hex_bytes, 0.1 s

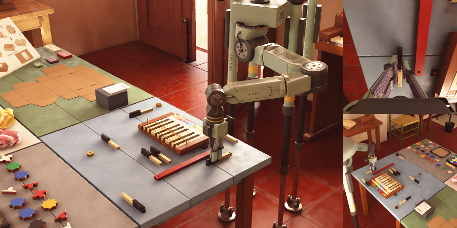R 132 965 1574, 0 100 0, -60 0 80, 10. Base. Camera 999, -1 45 89, 100 3 0

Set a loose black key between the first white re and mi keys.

8018017BF800800800FFF800800800
